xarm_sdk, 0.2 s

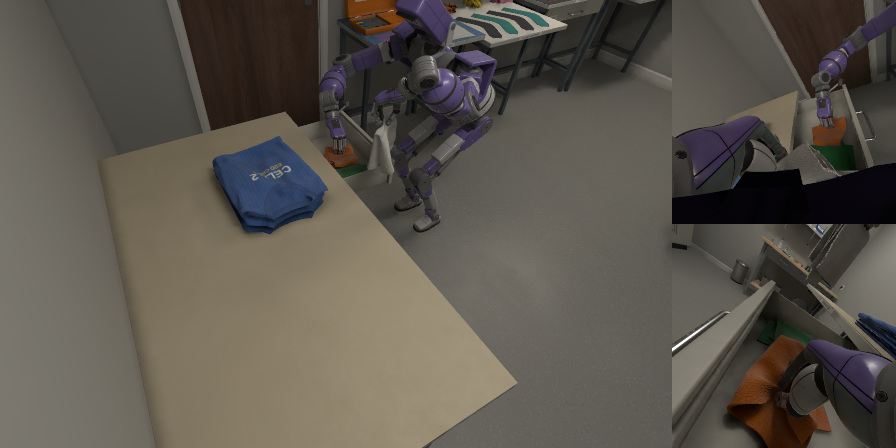R 575 15 687, 3 11 -99, 20 97 11, 2, tips 16 42 122, 21 59 125, 4 58 125, -13 55 122. L 590 335 1013, 0 0 -100, -50 87 0, 4, tips 14 -41 123, 20 -60 125, 5 -60 125, -13 -55 122. Base. Camera 1278 1220 1697, -34 -59 -73, -88 48 2
right.set_servo_cartesian([574.7, 14.7, 686.6, 173.4, 0.3, 168.2])
right.set_gripper_position(17)
right.move_thumb(15.8, 41.6, 122.0)
right.move_index(20.8, 58.6, 125.0)
right.move_middle(4.4, 58.3, 124.7)
right.move_ring(-12.7, 55.4, 122.0)
left.set_servo_cartesian([590.1, 334.7, 1012.9, -180.0, 0.2, -150.1])
left.set_gripper_position(34)
left.move_thumb(13.8, -40.7, 122.8)
left.move_index(20.3, -59.6, 125.2)
left.move_middle(4.5, -59.6, 125.2)
left.move_ring(-13.0, -55.3, 121.6)
base.move(0.0, 0.0, 0.0)

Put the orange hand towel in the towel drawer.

right.set_servo_cartesian([573.1, 10.0, 685.7, 172.8, -0.1, 167.7])
right.set_gripper_position(95)
right.move_thumb(14.8, 32.6, 124.0)
right.move_index(20.8, 61.6, 125.0)
right.move_middle(4.4, 62.3, 124.7)
right.move_ring(-12.7, 62.4, 122.0)
left.set_servo_cartesian([590.4, 334.6, 1013.0, -180.0, 0.2, -150.1])
left.set_gripper_position(0)
left.move_thumb(17.6, -57.8, 115.8)
left.move_index(20.3, -48.7, 121.1)
left.move_middle(4.7, -53.7, 122.8)
left.move_ring(-13.0, -55.5, 121.4)
base.move(-0.1, -0.1, 0.0)
